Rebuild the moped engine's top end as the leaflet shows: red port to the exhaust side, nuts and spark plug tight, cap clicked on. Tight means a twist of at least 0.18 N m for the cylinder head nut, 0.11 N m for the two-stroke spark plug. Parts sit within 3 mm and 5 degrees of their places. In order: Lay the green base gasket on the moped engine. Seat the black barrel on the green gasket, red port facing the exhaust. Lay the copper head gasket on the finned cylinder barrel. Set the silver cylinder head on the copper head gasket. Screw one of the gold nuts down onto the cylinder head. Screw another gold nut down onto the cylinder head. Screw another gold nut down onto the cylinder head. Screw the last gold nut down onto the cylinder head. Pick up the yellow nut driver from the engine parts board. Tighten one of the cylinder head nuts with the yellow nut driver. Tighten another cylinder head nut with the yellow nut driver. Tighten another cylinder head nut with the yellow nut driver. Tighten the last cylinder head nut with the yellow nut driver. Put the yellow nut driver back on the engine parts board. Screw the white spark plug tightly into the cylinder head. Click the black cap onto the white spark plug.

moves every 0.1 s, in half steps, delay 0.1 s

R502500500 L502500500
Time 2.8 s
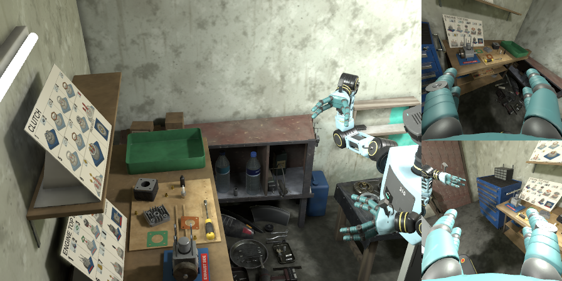C533 R609724628450526417414499551112t519434631i519566631m481566631r481434631e647785683 L600741504420533550545477586111t519566631i519434631m481434631r481566631e677779437

R502498500 L502496500
R502490500e500492500 L502490500e500492500
R502480500e500482500 L502480500e500484500
R504470500e500472500 L504470500e500474500
R504462500e500462500 L504462500e500464500
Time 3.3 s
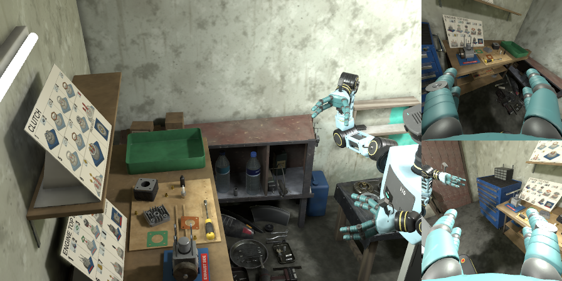C533 R609723628450526417414500551112t519434631i519566631m481566631r481434631e647784683 L600739504420533550545477586111t519566631i519434631m481434631r481566631e677778437

R504452500e500452502 L504452500e500452500
R502440500e500442504 L502440500e502440498
R502434500e500434504 L502434500e502432496
R502438500e500438502 L502438500e502436498
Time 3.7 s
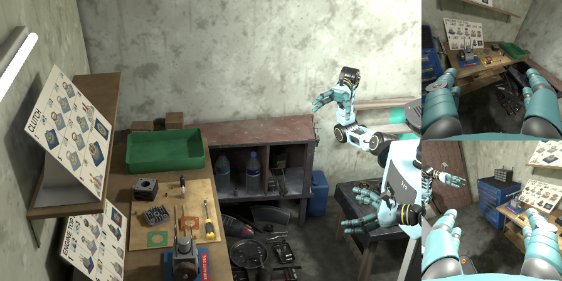C533 R609716628450526417414500551112t519434631i519566631m481566631r481434631e647776684 L600732504420533550545477586111t519566631i519434631m481434631r481566631e677771437

R502440500e500442502 L502440500e500440500
R504442500e500444500 L502444500e500446500
R504442500e500444500 L502444500e500446500
R504442500e500444500 L502444500e500444500
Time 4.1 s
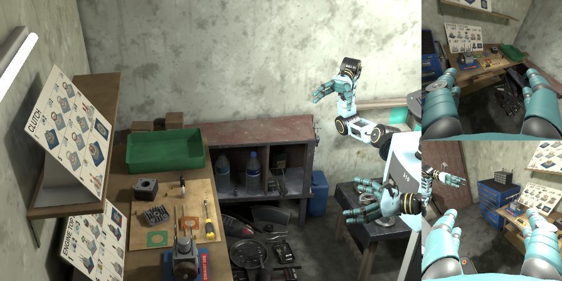C533 R609706628450526417414500551112t519434631i519566631m481566631r481434631e647766684 L600722504420533550545477586111t519566631i519434631m481434631r481566631e677760437

R502446500e500448500 L504444500e500446500
R502448500e500450500 L504446500e500448500
R502450500e500450500 L502448500e500450500
R502448500e500450500 L502448500e500450500
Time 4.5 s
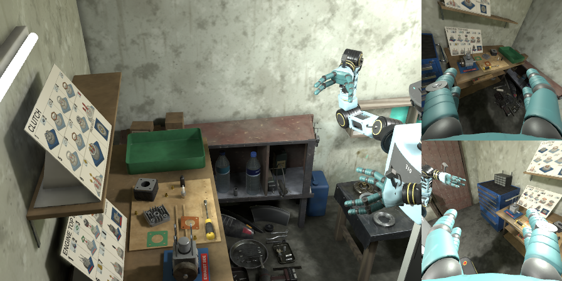C533 R609697628450526417414500551112t519434631i519566631m481566631r481434631e647757684 L600713504420533550545477586111t519566631i519434631m481434631r481566631e677751437

R504448500e500450500 L502448500e500450500
R504448500e500450500 L502448500e500450500
R504448498e500450500 L504448500e500450500
R502448498e500450500 L504448500e500450500
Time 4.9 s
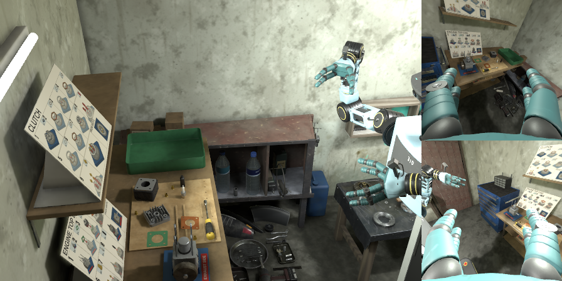C533 R609688628450526417414500552112t519434631i519566631m481566631r481434631e647749684 L600705504420533550545477586111t519566631i519434631m481434631r481566631e677743437

R502448500e500450500 L504448500e500450500
R502448500e500450500 L502450500e500450500
R504450500e500450500 L502450500e500452500
R504450500e500452500 L502450500e500452500
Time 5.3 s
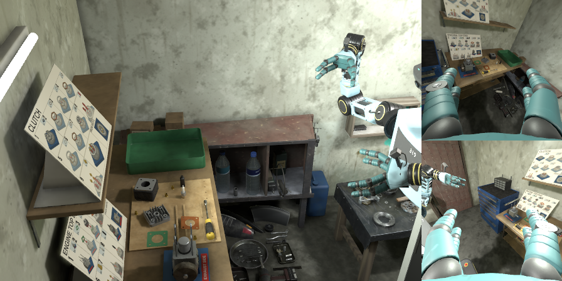C533 R609679628450526417414500551112t519434631i519566631m481566631r481434631e647739684 L600696504420533550545477586111t519566631i519434631m481434631r481566631e677733437

R504450500e500452498 L502450500e500452500
R502446500e500446500 L504444500e500446500
R502444500e500446500 L504444500e500446500
R502444500e500446500 L504444500e500446500
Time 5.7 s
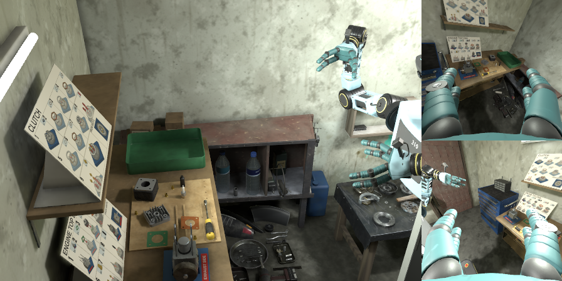C533 R609672628450526417414500551112t519434631i519566631m481566631r481434631e647733684 L599688504420533550545477586111t519566631i519434631m481434631r481566631e677727437

R504444500e500446500 L502446500e500446500
R504446500e500446500 L502446500e500448500
R504448500e500448500 L502448500e500450500
R502448500e500450500 L504448500e500450500
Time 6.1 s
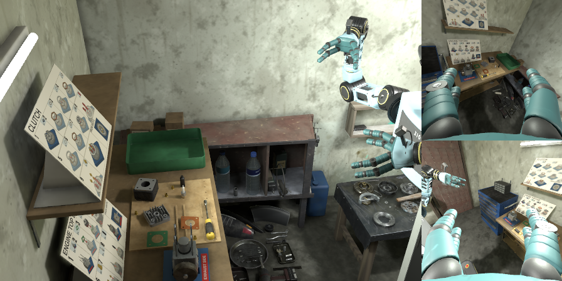C533 R609663628450526417414500551112t519434631i519566631m481566631r481434631e647724684 L600680504420533550545477586111t519566631i519434631m481434631r481566631e677718437

R502450500e500450498 L504448500e500450500
R502450500e500452498 L504450500e500454502
R504456500e498458494 L502456500e500460504
R504464500e498466494 L502466500e500470504
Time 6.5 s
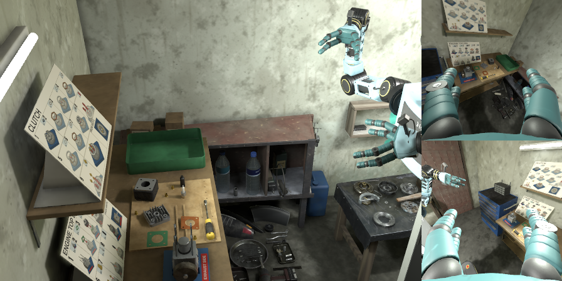C533 R609655628450526417414500551112t519434631i519566631m481566631r481434631e647715684 L600671504420533550545477586111t519566631i519434631m481434631r481566631e677710437

R504476500 L502476500
R502486500
hold
hold
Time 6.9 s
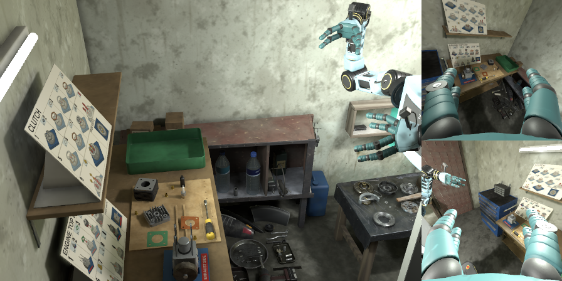C533 R609650628450526417414500552112t519434631i519566631m481566631r481434631e647711683 L600667504420533551545477586111t519566631i519434631m481434631r481566631e677705438

hold
hold
R504498498
R504498494500498498500
R501498486498494496500
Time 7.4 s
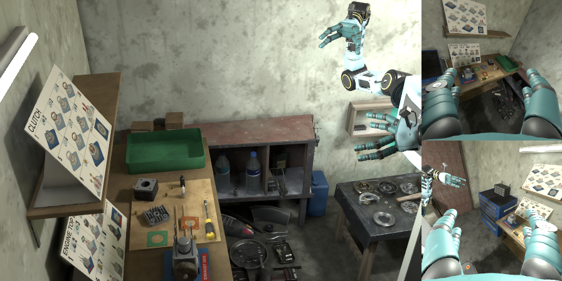C533 R609650628450526417414500551112t519434631i519566631m481566631r481434631e647711683 L599667504420533550545477586111t519566631i519434631m481434631r481566631e677705437

R497496474496490494500
R494496462493486490500
R489496451493482484500e490482503
R487498443491478478500 L504498498
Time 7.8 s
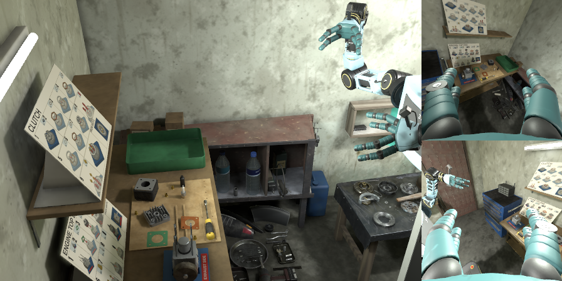C533 R608650623458526413411506545112t519434631i519566631m481566631r481434631e647709684 L599667504420533550545477586111t519566631i519434631m481434631r481566631e677705437

R484498433487476473500
R482502427484476467500e494474506
R478506421480476461500e492472504
R471510417477478453500e488470503
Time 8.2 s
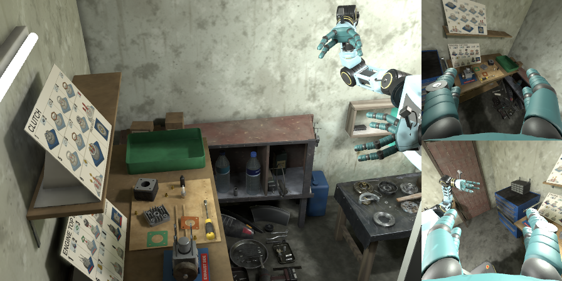C533 R605650613472526407408521534112t519434631i519566631m481566631r481434631e646705685 L600666504420533550545477586111t519566631i519434631m481434631r481566631e677705438

R462516418475482445500
R450526421472488435500
R436536427470494428500
R423550438468504422500e502468506
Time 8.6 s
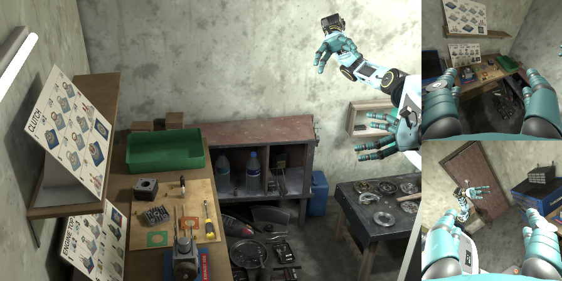C533 R599653599489519402417553519112t519434631i519566631m481566631r481434631e645699686 L600666504420533550545477586111t519566631i519434631m481434631r481566631e677705438

R405566453467516416500e508470508
R388588470467528410500e515466509
R373612493469542406500e521462511
R365642521471554401500e527462513
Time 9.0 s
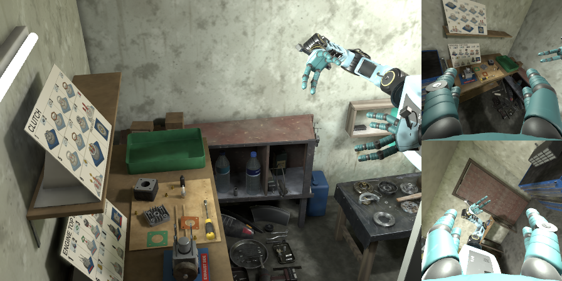C533 R583664591488506401453587511112t519434631i519566631m481566631r481434631e645694687 L600666504420533550545477586111t519566631i519434631m481434631r481566631e677705438

R359670552470570395500e531466510
R358694582462586382500e530470508
R365706601447604367500e524480507
R389708604430616356500
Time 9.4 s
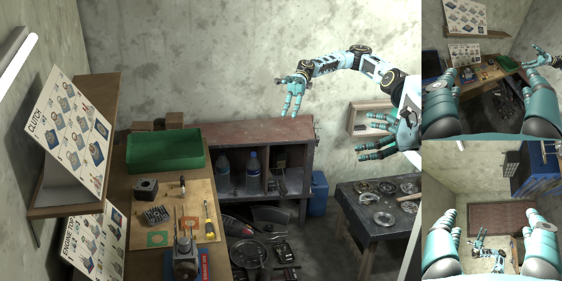C533 R559690599454504411514599497112t519434631i519566631m481566631r481434631e649690688 L600666504420533550545477586111t519566631i519434631m481434631r481566631e677705438

R427704592422622354500
R472706574420622356500e488522497 Le500500498
R523708557426620360500
R573712546437620363500
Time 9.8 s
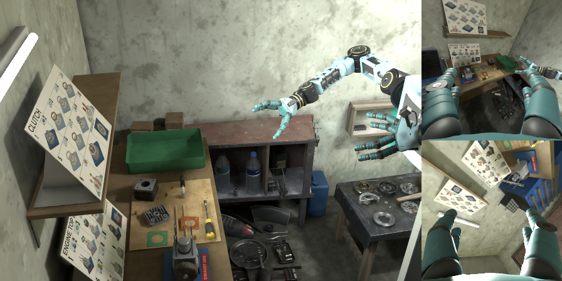C533 R546726615417532453556544430112t519434631i519566631m481566631r481434631e649692688 L600666504420533550545477586111t519566631i519434631m481434631r481566631e677705438

R622716539453620364500
R664698535477610373500e471532490
R697670541505590380500e471526488
R693630556536548396500e477514491
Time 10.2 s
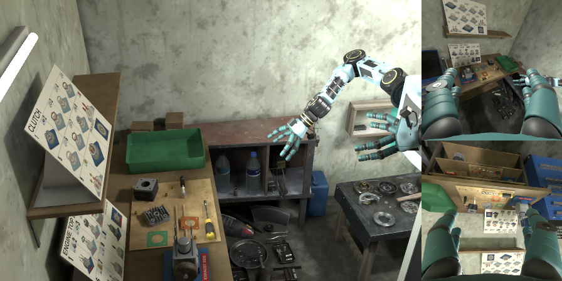C533 R564757622435575486519498402112t519434631i519566631m481566631r481434631e647695687 L600666504420533550545477586111t519566631i519434631m481434631r481566631e677705438

R640578565552494425500e490498499
R565536563550452457500e498488502
R505508554539432482500
R473496548532428496500
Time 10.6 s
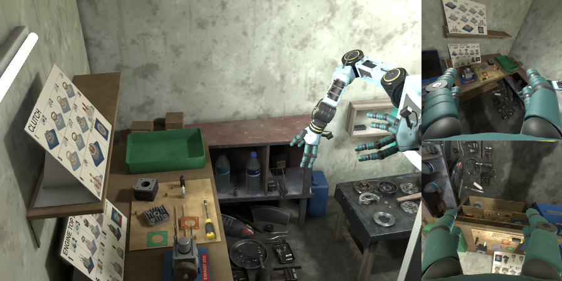C533 R585771633468594509528518406112t519434631i519566631m481566631r481434631e645695687 L600666504420533550545477586111t519566631i519434631m481434631r481566631e677705438

R462490540526432505500
R462488534523440509500
R468486530519448509500
R471486526517456509500
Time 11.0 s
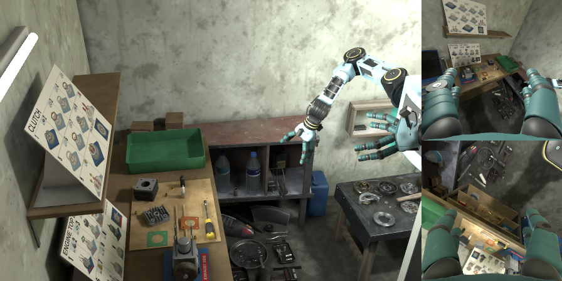C533 R579770638463593509555530422112t519434631i519566631m481566631r481434631e647694687 L600666504420533550545477586111t519566631i519434631m481434631r481566631e677705438

R477488521514464507500
R483492515510474505500
R491494511508484504500
R494496506
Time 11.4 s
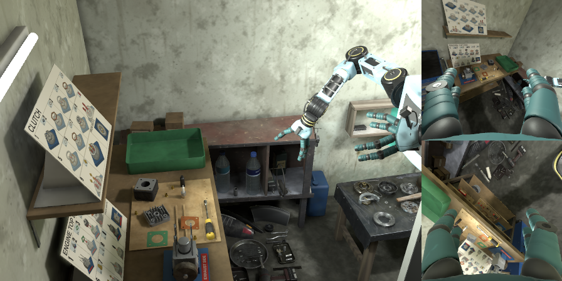C533 R575768642458591508568537437112t519434631i519566631m481566631r481434631e649692688 L600666504420533550545477586111t519566631i519434631m481434631r481566631e677705438

R498498502502496502500
hold
hold
hold
hold
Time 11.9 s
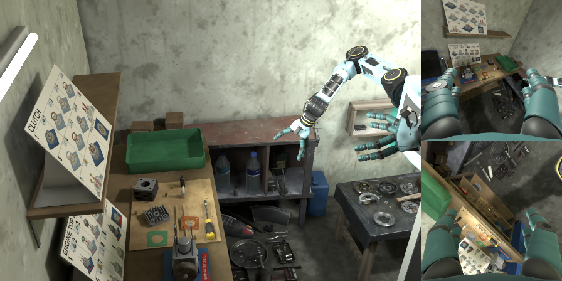C533 R574768642457590508570539439112t519434631i519566631m481566631r481434631e649692688 L600666504420533550545477586111t519566631i519434631m481434631r481566631e677705438

R504498500
hold
R506498500
R504498500
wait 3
B504500500
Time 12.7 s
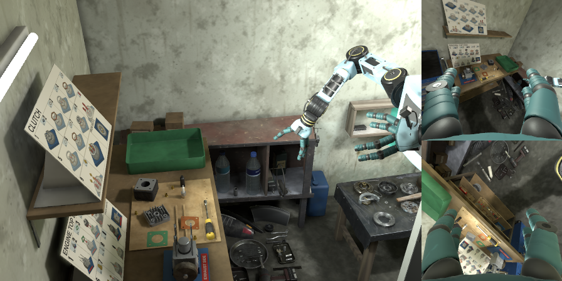C533 R575768642457590508569539439112t519434631i519566631m481566631r481434631e650692688 L600666504420533550545477586111t519566631i519434631m481434631r481566631e677705438

B510499500
B516499501
B522499501
B527498501
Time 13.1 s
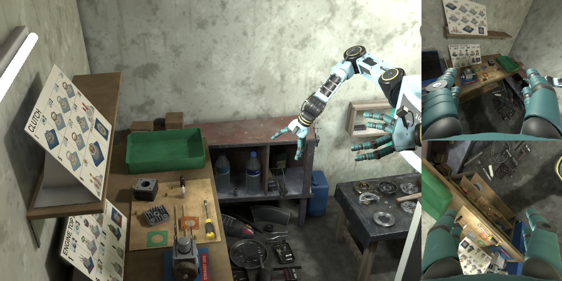C533 R571767642457590508569539439112t519434631i519566631m481566631r481434631e646692688 L596666503420532550545477586111t519566631i519434631m481434631r481566631e674705437

B533498502
B538497502
B543497502
L498500500 B547497502
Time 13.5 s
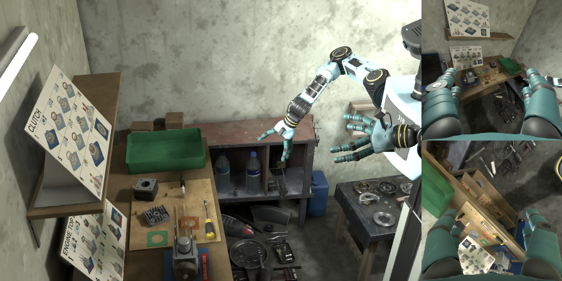C533 R555768641457590508570539440112t519434631i519566631m481566631r481434631e632692687 L581666502420532550544477587111t519566631i519434631m481434631r481566631e661705437

B551497503
B554497503
B557496503
B560496502
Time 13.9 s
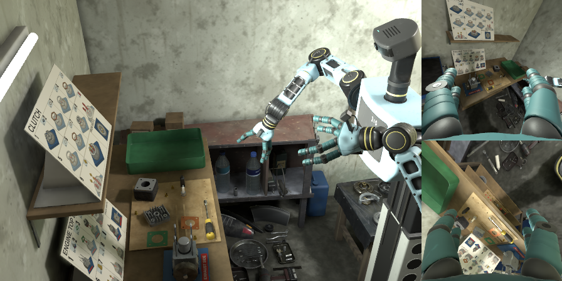C533 R529768638457590508570539440112t519434631i519566631m481566631r481434631e603692685 L556666500419533549544477587111t519566631i519434631m481434631r481566631e635705435

B562496502
B563496503
B563496503
B563496503
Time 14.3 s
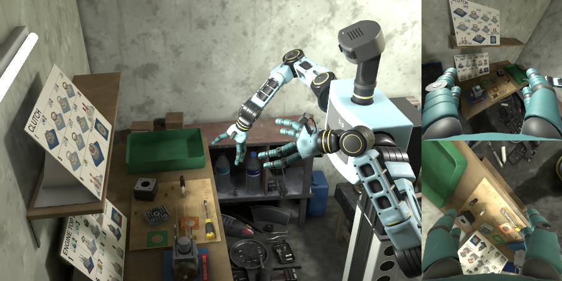C533 R502768636457590507571538441112t519434631i519566631m481566631r481434631e576692683 L530666498419533549543477587111t519566631i519434631m481434631r481566631e609705433

B562496503
B561496503
B559496503
B557497503
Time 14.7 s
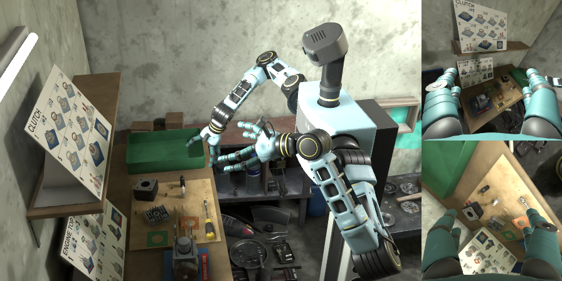C533 R478768633457590507571539441112t519434631i519566631m481566631r481434631e555692681 L507666495419533548542477588111t519566631i519434631m481434631r481566631e590705432

B554497503
B551497502
R504498500 B546497502
B542497502
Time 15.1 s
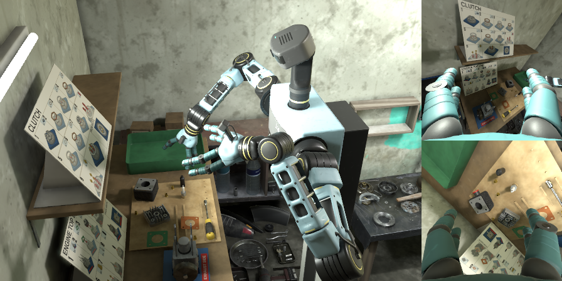C533 R455768630457590507572538442112t519434631i519566631m481566631r481434631e531692679 L485666493418533547542477588111t519566631i519434631m481434631r481566631e568705430

B537497502
B532498501
B527498501
B521499501
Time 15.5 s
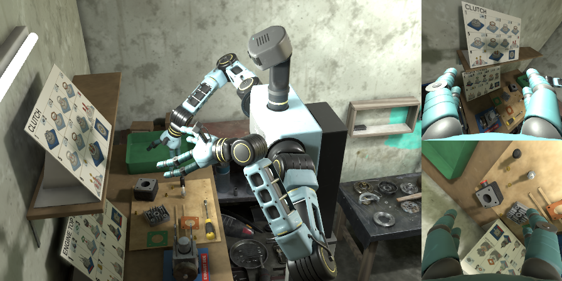C533 R440768629457590506572538442112t519434631i519566631m481566631r481434631e515692678 L470666491418533547541477588111t519566631i519434631m481434631r481566631e553705428

B515499501
B509500500
hold
hold
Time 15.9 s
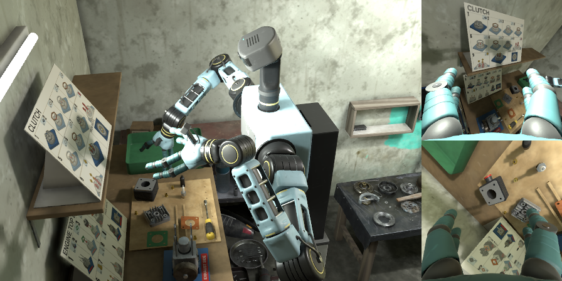C533 R434768628457590506572538442112t519434631i519566631m481566631r481434631e507692677 L465666490418533547541477588111t519566631i519434631m481434631r481566631e546705428

hold
hold
hold
hold
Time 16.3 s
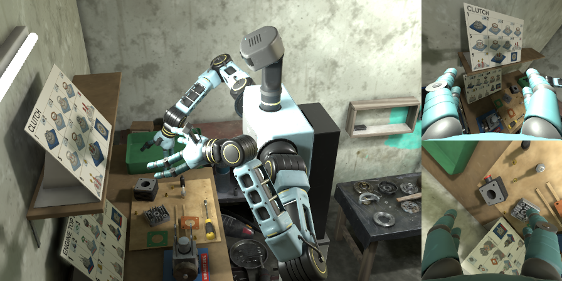C533 R435768628457590506572539442112t519434631i519566631m481566631r481434631e507692677 L466666490418533547541477588111t519566631i519434631m481434631r481566631e546705428

E497512
E490539
E481571
E475593
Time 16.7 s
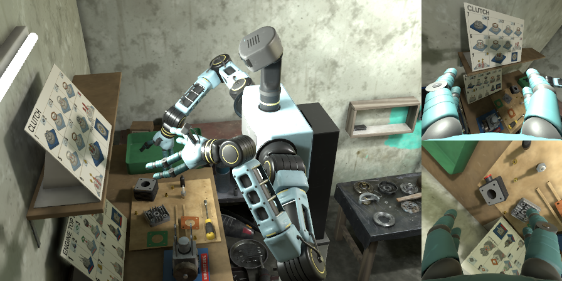C533 R434768628457590506572539442112t519434631i519566631m481566631r481434631e507692677 L465666490418533547541477588111t519566631i519434631m481434631r481566631e546705428

E474596
E479576
hold
hold
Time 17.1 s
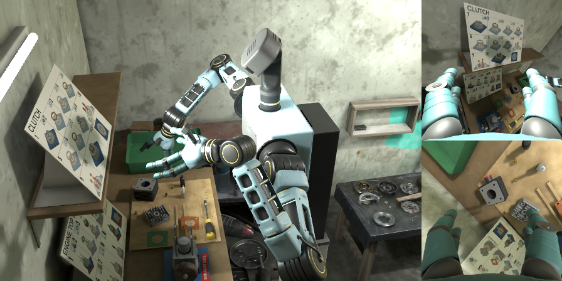C533 R434768628457590506572539442112t519434631i519566631m481566631r481434631e507692677 L465666490418533547541477588111t519566631i519434631m481434631r481566631e546705428

hold
hold
hold
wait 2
R502504475500496500500t500511500i500490500m500490500r500511500
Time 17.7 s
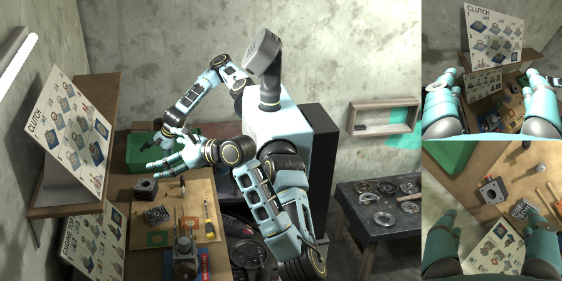C533 R434768628457590506572539442112t519434631i519566631m481566631r481434631e507692677 L465666490418533547541477588111t519566631i519434631m481434631r481566631e546705428

R505512449500492500500t500512500i500488500m500488500r500512500
R506520418498484502500t500511500i500489500m500489500r500511500
R505528396497478505500t500511499i500490499m500490499r500510499
R507536378499468506500t500502500i500497500m500497500r500504500
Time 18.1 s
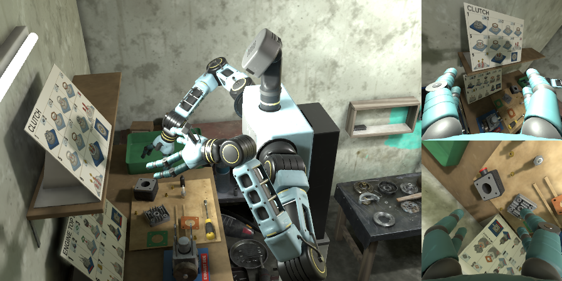C533 R435770619456590504575539446092t519447631i519554632m481554632r481446632e503695675 L465666490418533547541477588111t519566631i519434631m481434631r481566631e546705428

R507542366499462508500t500513501i500481501m500481501r500520501
R508548361504458501500t500503500i500497500m500497500r500503500
R508556361509456493500t500514499i500480499m500480499r500519499
R504564364513454476500t500497499i500504499m500504499r500495499e405562403
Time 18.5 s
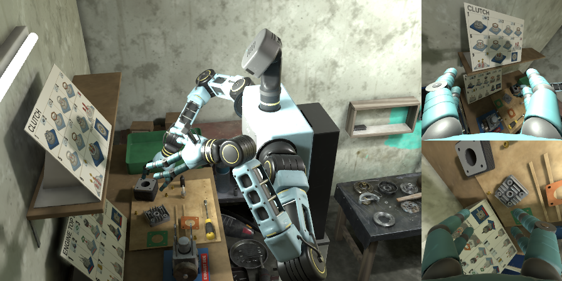C533 R435778595455589495585540466068t519458631i519542632m481542632r481459632e489708665 L465666490418533547541477588111t519566631i519434631m481434631r481566631e546705428

R503574370517454463500i500505499m500505499
R501588383519456451500
R501598397518460445500
R503604421515466451500
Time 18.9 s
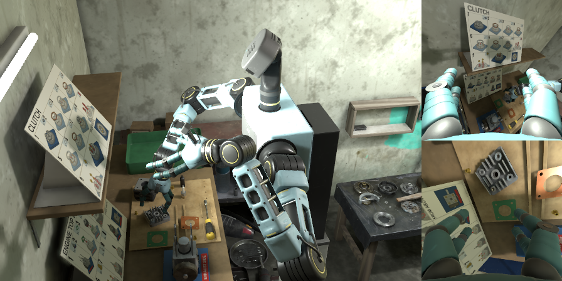C533 R436793575480598497598520492076t519454631i519546631m481546631r481454631e474717645 L465666490418533547541477588111t519566631i519434631m481434631r481566631e546705428

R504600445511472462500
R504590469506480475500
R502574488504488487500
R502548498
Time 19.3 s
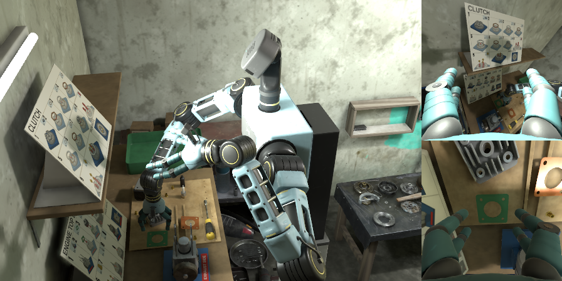C533 R436807568498600500600502505077t519453631i519546631m481546631r481453631e470722632 L465666490418533547541477588111t519566631i519434631m481434631r481566631e546705428

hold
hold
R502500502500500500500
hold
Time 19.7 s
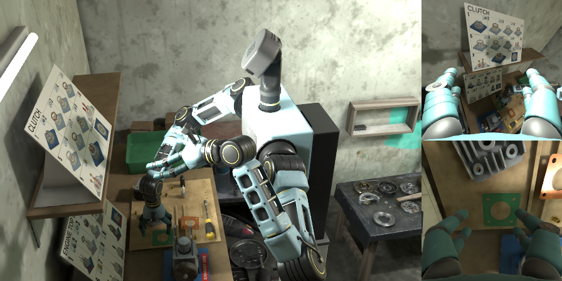C533 R436811568499600501600501507077t519453631i519546631m481546631r481453631e471725628 L465666490418533547541477588111t519566631i519434631m481434631r481566631e546705428

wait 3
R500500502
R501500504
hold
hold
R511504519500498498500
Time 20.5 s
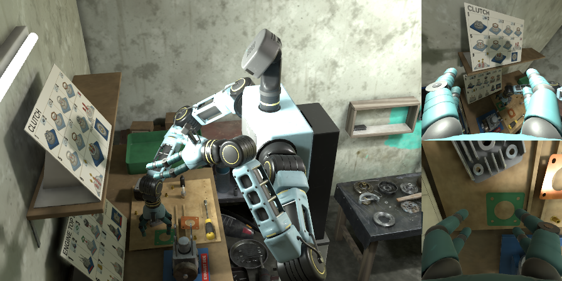C533 R436811568499600501600501507077t519453631i519546631m481546631r481453631e471725628 L465666490418533547541477588111t519566631i519434631m481434631r481566631e546705428

R517512532
R519524534
R514530524
R508524511
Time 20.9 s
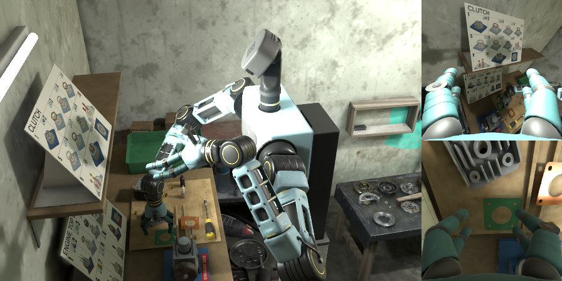C533 R438813571500600501600500508077t519453631i519546631m481546631r481453631e472725631 L465666490418533547541477588111t519566631i519434631m481434631r481566631e546705428

hold
hold
hold
R502500502
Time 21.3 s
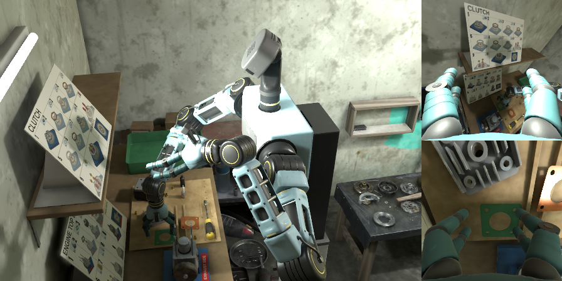C533 R439816572500600501600500508077t519453631i519546631m481546631r481453631e472726631 L465666490418533547541477588111t519566631i519434631m481434631r481566631e546705428

hold
Rt500505500i500495500m500495500r500504500
hold
Rt500505500i500495500m500495500r500504500
Rt500505500i500495500m500495500r500504500
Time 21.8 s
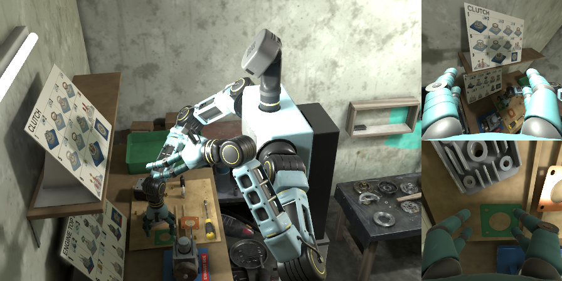C533 R439816573500600501600500508068t519458631i519542631m481542631r481457631e472726631 L465666490418533547541477588111t519566631i519434631m481434631r481566631e546705428

Rt500505500i500495500m500495500r500505500
Rt500505500i500495500m500495500
Rt500505500i500495500m500495500r500505500
Rt500505500i500495500m500495500r500505500
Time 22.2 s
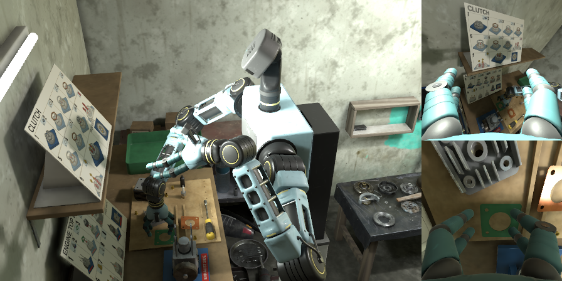C533 R439816572500600501600500508059t519463631i519538631m481538631r481461631e472726631 L465666490418533547541477588111t519566631i519434631m481434631r481566631e546705428

Rt500505500i500495500m500495500r500505500
Rt500505500i500495500m500495500r500505500
Rt500505500i500495500m500495500r500505500
Rt500505500i500495500m500495500r500505500
